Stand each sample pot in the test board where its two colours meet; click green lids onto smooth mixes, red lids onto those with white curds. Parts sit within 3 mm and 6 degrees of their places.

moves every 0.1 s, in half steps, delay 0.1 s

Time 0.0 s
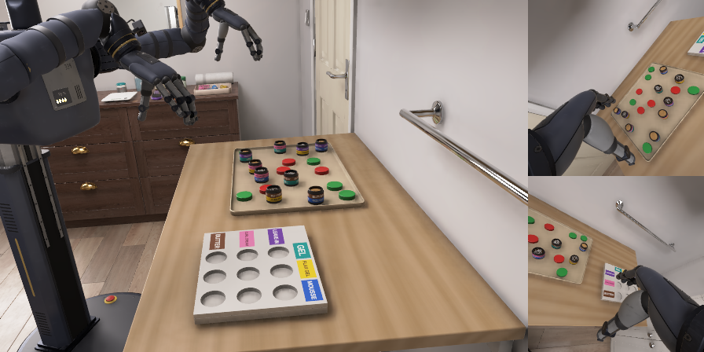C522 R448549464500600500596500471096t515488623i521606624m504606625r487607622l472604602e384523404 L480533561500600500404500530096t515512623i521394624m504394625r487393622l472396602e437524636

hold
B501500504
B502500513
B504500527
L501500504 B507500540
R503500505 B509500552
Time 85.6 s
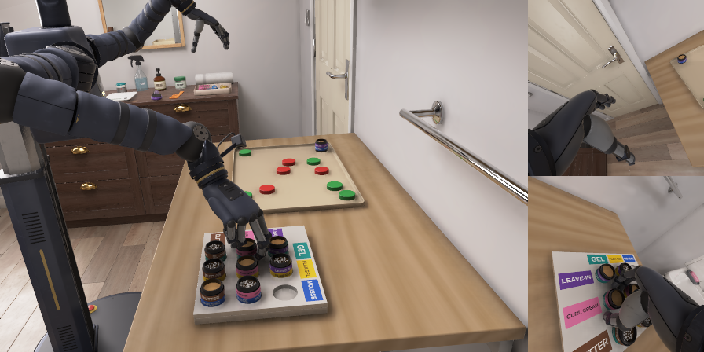C522 R487603422500600500575500433049t515515624i524579625m506579625r490541561l479539554e402521404 L452533637500600500405500468096t515512623i521394624m504394625r487393622l472396602e374525673

Rr500500503l500500502
Rr500500502l501500502
R500494500r500500502
R500478500l501500502
R500464502r500500501
R503460513500496500500r500500501l500500501
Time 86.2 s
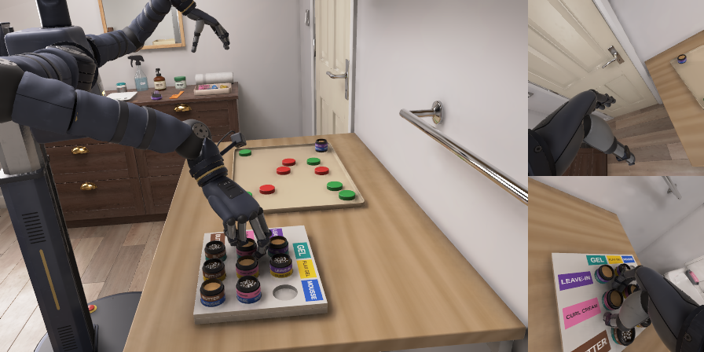C522 R487599422500600500574500433050t515515624i524579625m506579625r490541565l479539559e401520404 L452533637500600500405500468096t515512623i521394624m504394625r487393622l472396602e374525673

R510462529500490500500l500500501
R520470554500488500500
R530480583500488500500
R536490599500488500500
R539496604500488500500
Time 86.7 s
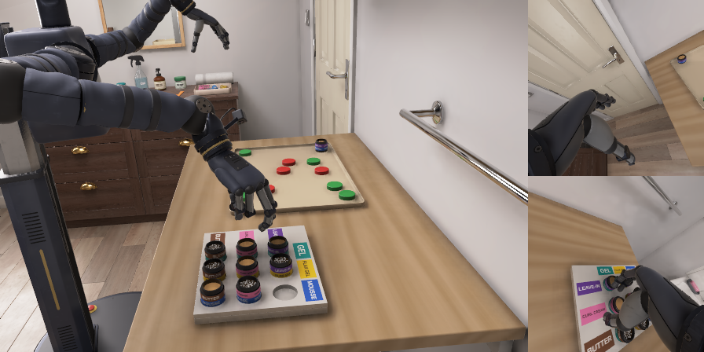C522 R493592439500600501581500441050t515515624i524579625m506579625r490541566l479539559e410524405 L452533637500600500405500468096t515512623i521394624m504394625r487393622l472396602e374525673

R537500603500488500500
R537500605500488500500
R537500605500488500500
R537500603500488500500e588524545
R537500603500488500500e586518553
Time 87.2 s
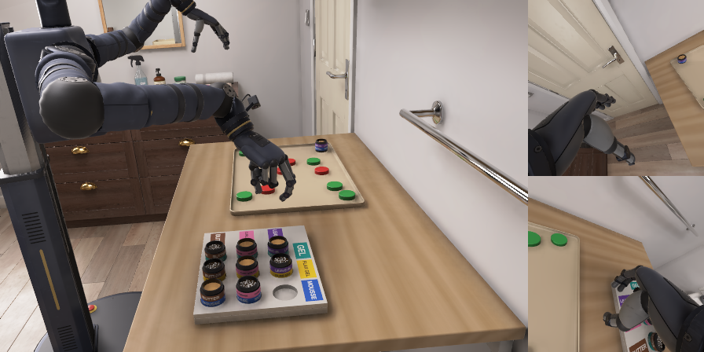C522 R502592465500600500586500450050t515515624i524579625m506579625r490541566l479539559e433533415 L452533637500600500405500468096t515512623i521394624m504394625r487393622l472396602e374524673

R537498603500488500500e581522558
R535500605500488500500
R537500603500488498500
R537500603500488498500
R537498603500488500500
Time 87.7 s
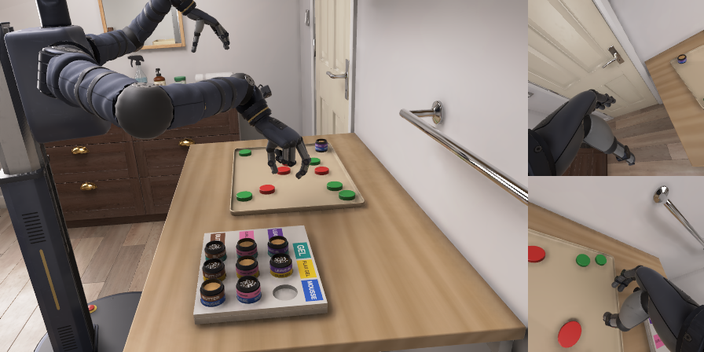C522 R512592493500600500592500460050t515515624i524579625m506579625r490541566l479539559e454539433 L452533637500600500405500468096t515512623i521394624m504394625r487393622l472396602e374524673

R537498605500488500500
R537498605500488498500
R537500603500488498500
R537500603500488500500
R535498603500488500500
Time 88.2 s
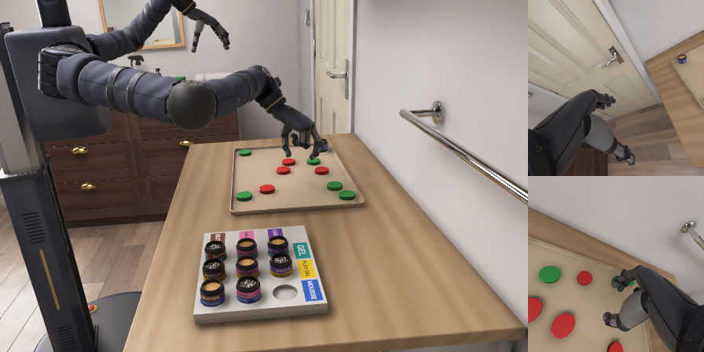C522 R522592522500600500596500470050t515515624i524579625m506579625r490541566l479539559e467541457 L452533637500600500405500468096t515512623i521394624m504394625r487393622l472396602e374524673

R535498603500488498500
R535500603500488498500
R537500603502488499500
R537500603502488499500
R537500603500488498500
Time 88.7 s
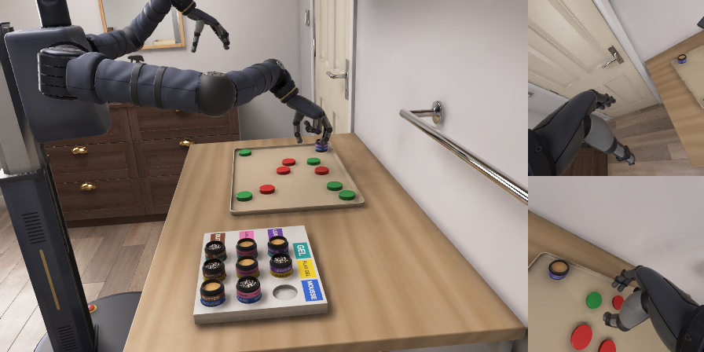C522 R532592550500600500598501481050t515515624i524579625m506579625r490541566l479539559e473541484 L452533637500600500405500468096t515512623i521394624m504394625r487393622l472396602e374524673

R536502601500488498500
R533506594500488498500
R525512570500488498500
R517514543500490498500
R510510517500494498500
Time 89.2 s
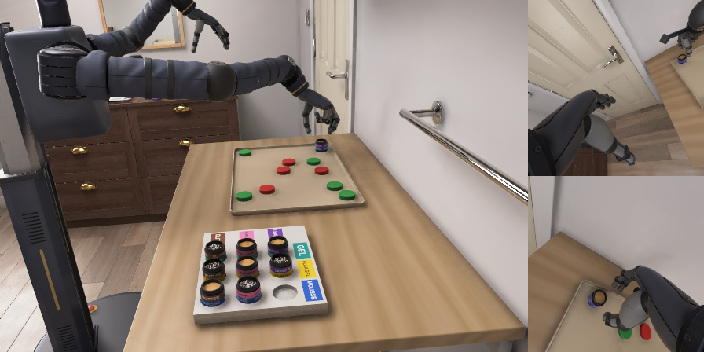C522 R540593574499600500600501493050t515515624i524579625m506579625r490541566l479539559e469540509 L452533637500600500405500468096t515512623i521394624m504394625r487393622l472396602e374524673

hold
hold
hold
R500518500
R502536499
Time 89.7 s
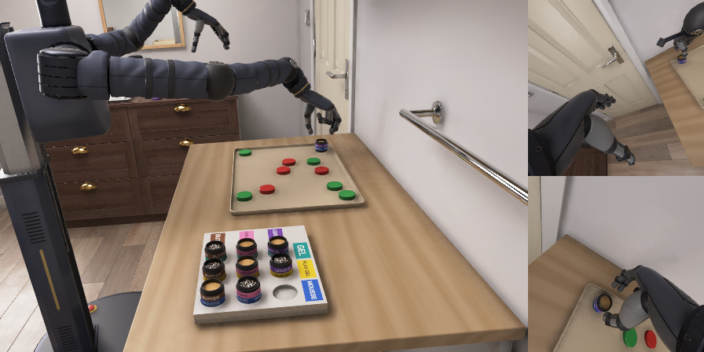C522 R541595575500600500600500494050t515515624i524579625m506579625r490541566l479539559e469541510 L452533637500600500405500468096t515512623i521394624m504394625r487393622l472396602e374524673

R502542499
R500540498
R498532500
R500520502
hold
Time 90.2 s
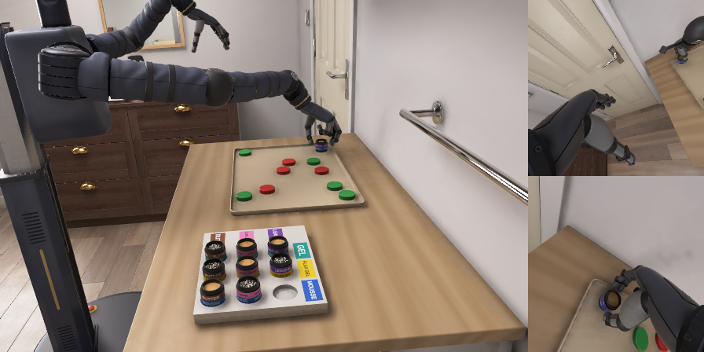C522 R541605575500600500600500494050t515515624i524579625m506579625r490541566l479539559e467545512 L452533637500600500405500468096t515512623i521394624m504394625r487393622l472396602e373524673

R500502500
hold
hold
Rt500504500i500496500m500496500
Rt500507500i500493500m500493500
Rt501512499i499495500m500495499r500500499l500500499
